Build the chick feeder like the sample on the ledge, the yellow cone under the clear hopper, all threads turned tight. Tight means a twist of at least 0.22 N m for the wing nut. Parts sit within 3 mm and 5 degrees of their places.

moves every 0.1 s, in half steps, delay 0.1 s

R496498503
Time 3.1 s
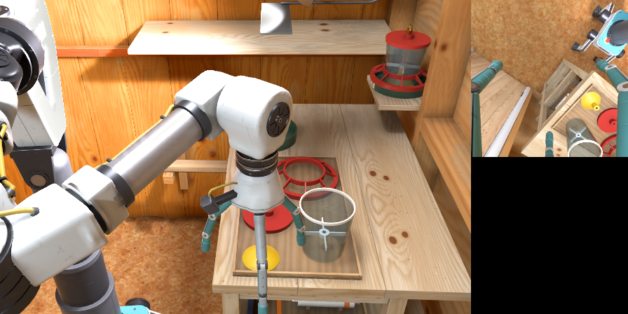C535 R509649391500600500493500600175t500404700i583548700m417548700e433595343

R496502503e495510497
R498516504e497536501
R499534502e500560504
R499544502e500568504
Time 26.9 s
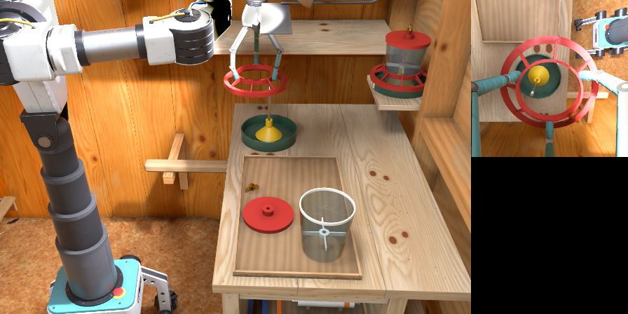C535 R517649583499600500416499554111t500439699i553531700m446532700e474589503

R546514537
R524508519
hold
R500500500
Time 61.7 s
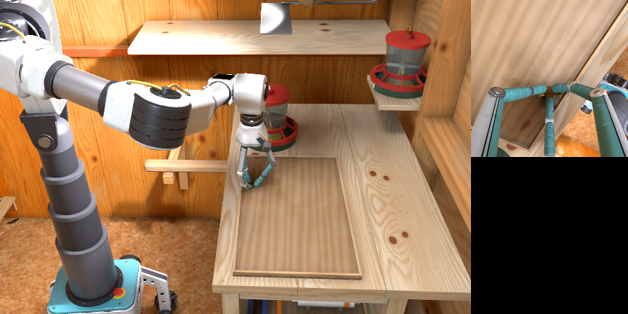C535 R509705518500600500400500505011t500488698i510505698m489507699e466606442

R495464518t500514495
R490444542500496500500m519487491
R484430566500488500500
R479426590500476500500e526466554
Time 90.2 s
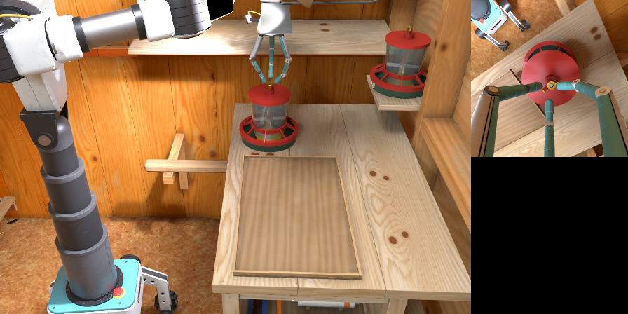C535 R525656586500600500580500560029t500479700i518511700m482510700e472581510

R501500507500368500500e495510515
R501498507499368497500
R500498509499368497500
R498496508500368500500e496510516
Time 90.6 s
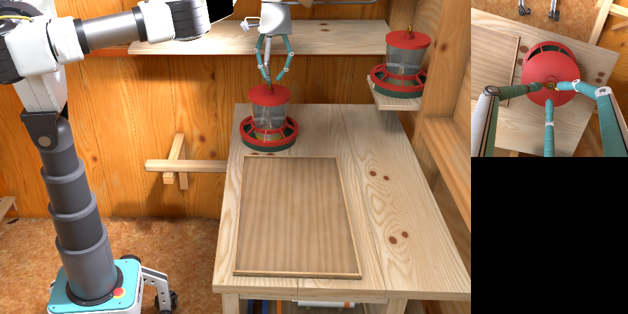C535 R525656587500600500509500600029t500479700i518511700m482510700e472582511

R498498508500368500500e496506516
R501498507500368500500e495504515
R499500506500368500500
R500498504500368500500
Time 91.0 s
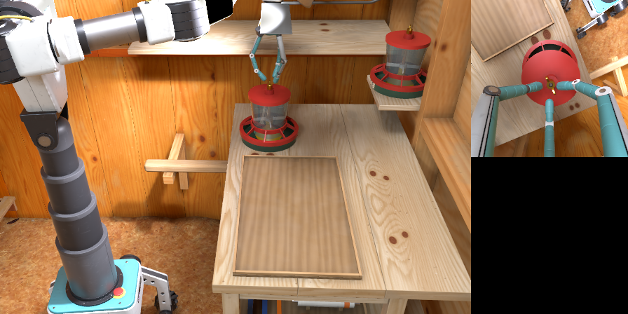C535 R526656588499600500425499567029t500479700i518511700m482510700e471583513

R498500504500368500500e496506512
R497498505501368498500
R497498505501368498500
R498498504501368498500
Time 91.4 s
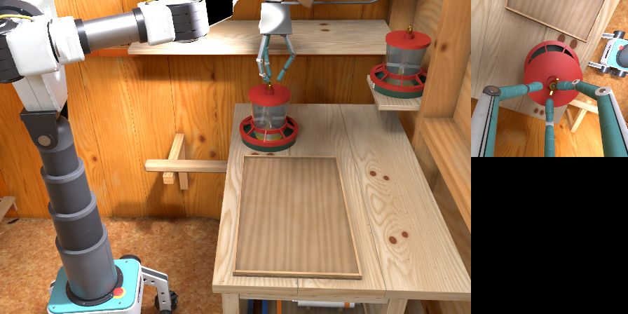C535 R526656589500600500401500490029t500479700i518511700m482510700e471584514

R499504502500380500500
R496510503500396500500
R496510503498432499500e499504506
R497504501e501498503
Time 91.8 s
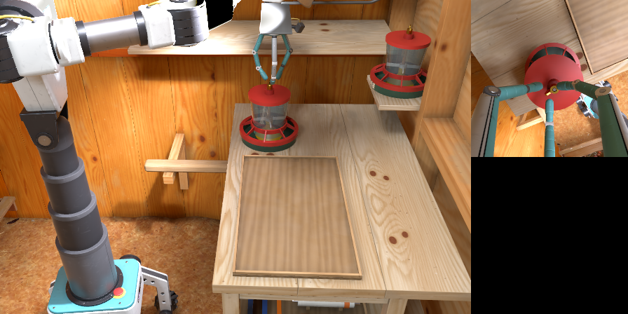C535 R526658589500600500422500437029t500479700i518511700m482510700e471586515

Re499494502
R497498501500498500500
R497498501
hold
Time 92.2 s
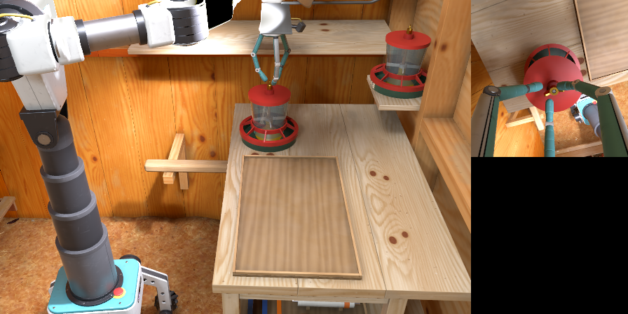C535 R526658589500600500424500435029t500479700i518511700m482510700e471586515

R497500501500504500500
R498508499500530500500
R500518496500564500500
R499518493500596500500e503506495
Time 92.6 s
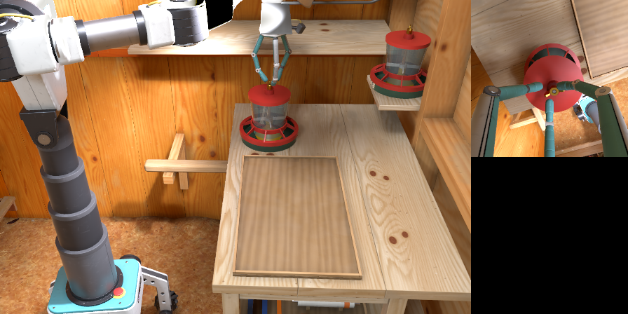C535 R527660588500600500410500456029t500479700i518511700m482510700e471587514

R498510490500618500500e503498490
R497500489500628500500
R496498491500632500500
R493498492500634500500m500499499
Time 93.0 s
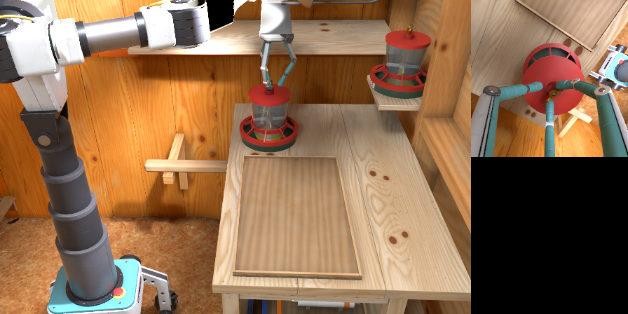C535 R527661586500600500406500534029t500479700i519509699m482511700e472587511

R490498493498634499500i499503500e504498493
R488498494498634499500e502494492
R487498495500634500500i499504500e503492490
R486498497500634500500m501499500e503494495
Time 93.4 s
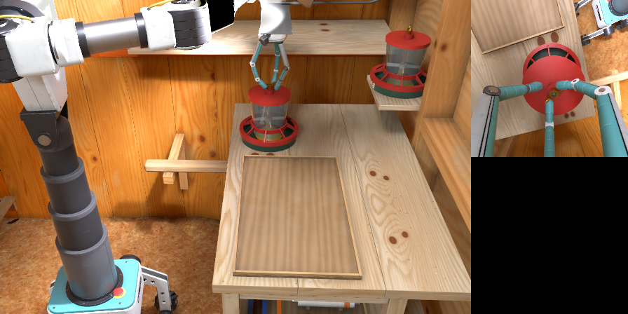C535 R525661585500600500453500588029t500479700i518509699m481511699e473586509

R487498500500634500500e500494496
R486498502500634500500i500504500e501494498
R487498504500634500500e500498500
R487498507500634500500i499503501e498498504
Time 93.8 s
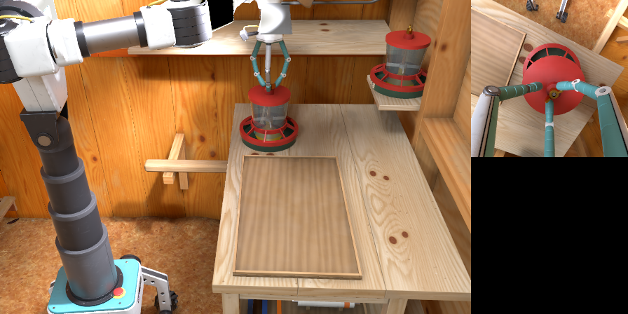C535 R523661585500600500534500594029t500479700i518511699m481511700e473584507

R489498508500634500500e497494505
R490500511500632500500e497498510
R492500512500632500500i499502500e496498512
R495498511500620500500e495496513
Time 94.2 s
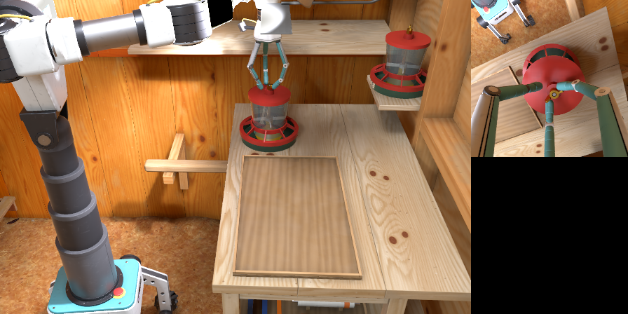C535 R522661586500600500593500538029t500479700i518511700m481511700e473583508

R495498511500608500500m501498500e495494513
R495498509500592500500
R498498508500580500500
R499498506500574500500m502497499
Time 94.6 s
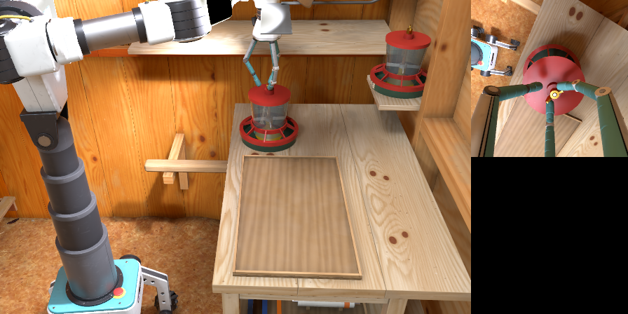C535 R522661588500600500597500477030t500479700i518511700m481512700e472582510

R499498506500572500500i499501499
R501498507500572500500m502496499
R501498507500572500500e494494512
R501498507500572500500i498504500m502495499
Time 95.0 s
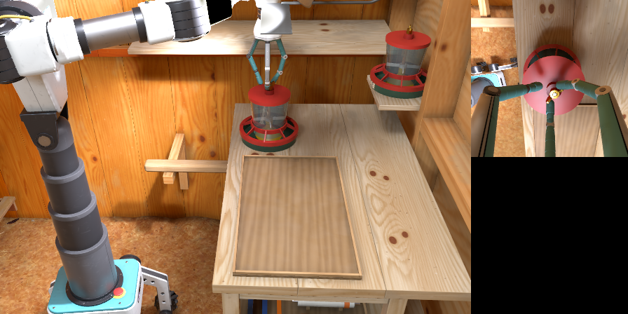C535 R522661589499600500578501437030t500479700i519509699m482513700e472582512

R502498505498570499500
R502498505499570497500i497505500m502494499
R503498504501572498500m502493499
R503498504501572498500i497506500
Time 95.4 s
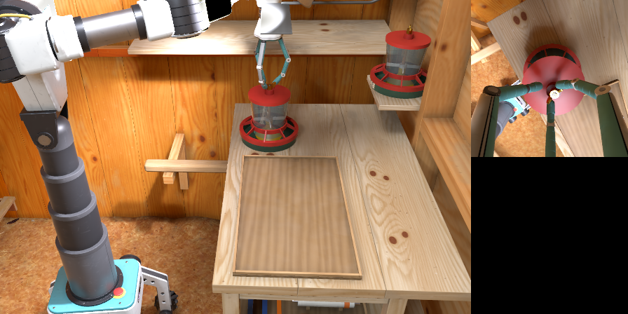C535 R523661590500600500538500407030t500479700i519507699m481514700e471581513

R502498501500570500500i497507500m502491498e495494513
R501498503500558500500i496509501m502490498
R499498502500542500500i496511501m502489498
R497498501500530500500i496511501m503488498
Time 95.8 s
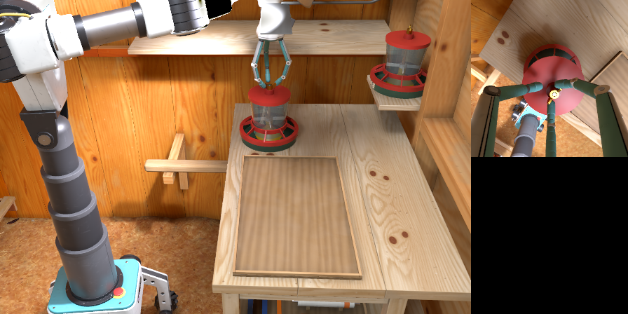C535 R524661590500600500505500400030t500479700i519506699m481515700e471580514

R497498501500526500500i496512500m503487498
R497498501500524500500i495514500m503486498
R497498501500524500500i495515500m503485497
R497498501500518500500i495516500m503484497
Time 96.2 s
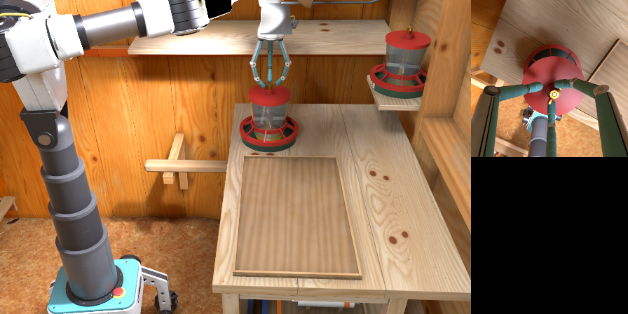C535 R525661590500600500493500400030t500479700i519505699m481516700e471580515

R496498500500498500500i495517500m503482497
Ri495516500m504483497
Ri495516500
Rm504484497
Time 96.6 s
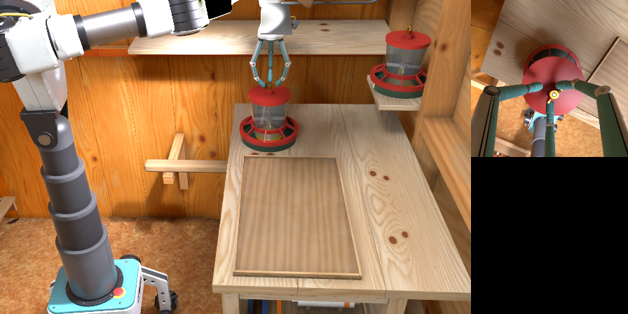C535 R525661590500600500494500400030t500479700i519508699m481512700e471580515

Ri495516500
Rt500498500i496517500m503484497
R496498500500490500500t500492500i502521500m498487497
R496498500500474500500t500487500i508525500m491491497
R496496500500462500500t500484500i516529500m484495498
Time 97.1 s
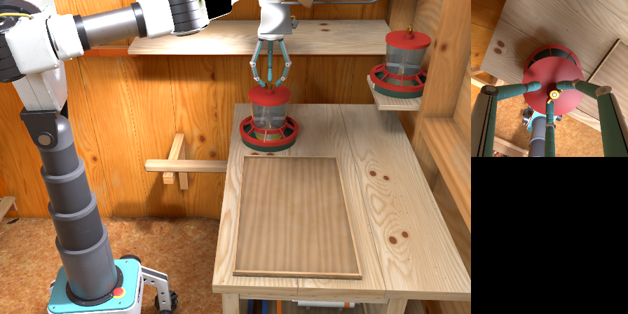C535 R524662590500600500504500400044t500468700i522515699m474509698e471581515

R496494498500458500500t500484500i523531499m478500499
R493484496500466500500t500484500i524518498m482514501
R484468501500478500500t500483500i517496500m485519502
R460450504500478500500t500484500i512491501m488518501e501464480
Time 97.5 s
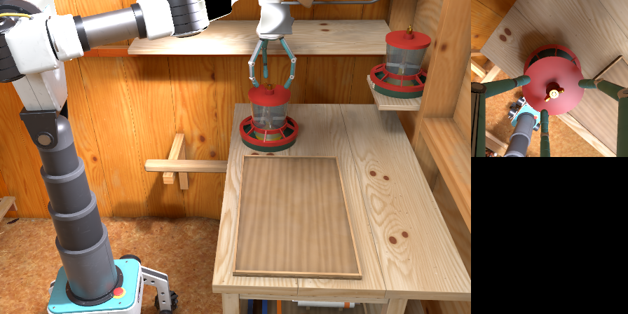C535 R524659590500600500522500402095t500449700i548539698m454519699e471580514

R428440506500468500500i505492501
R398442506500458500500
R383450505500452500500m499502500
R378462505500452500500i500499500e503466463
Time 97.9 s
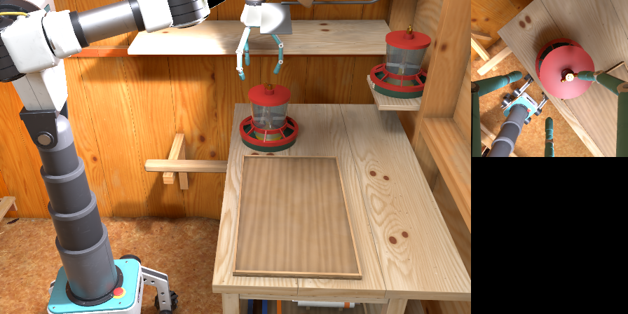C535 R505648591500600500548500412110t500439700i553531699m447531699e472572506

R380472506500452500500e500470473
R398482506499460502500
R423488506499472502500
R455492504499484502500
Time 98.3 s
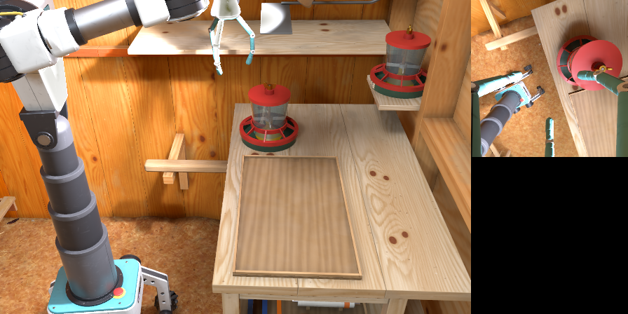C535 R489645592501600500566500425110t500439700i553531699m447531699e472567501

hold
hold
hold
hold
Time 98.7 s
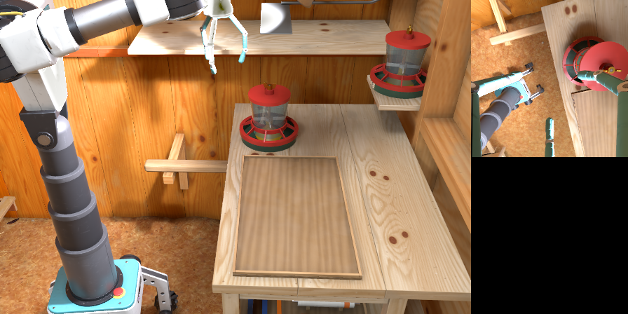C535 R487645592500600500568500427110t500439700i553531699m447531699e472567501

hold
hold
hold
hold
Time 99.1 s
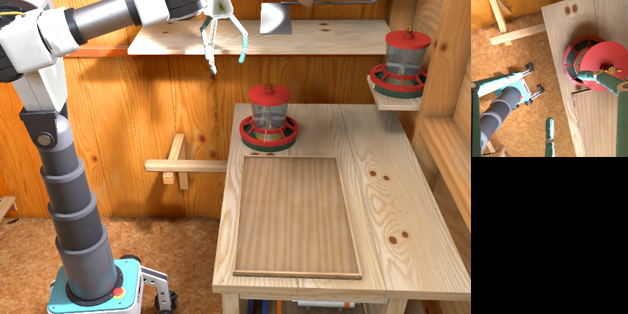C535 R487645592500600500568500427110t500439700i553531699m447531699e472567501

hold
hold
hold
hold
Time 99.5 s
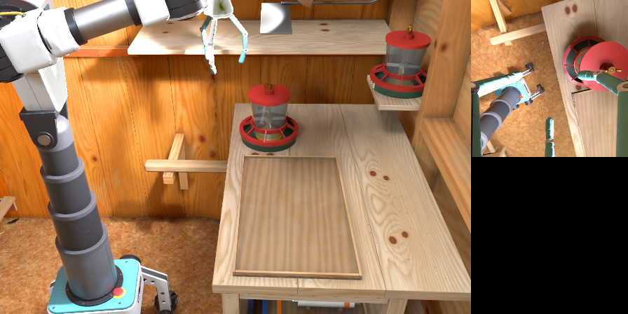C535 R487645592500600500568500427110t500439700i553531699m447531699e472567501

done
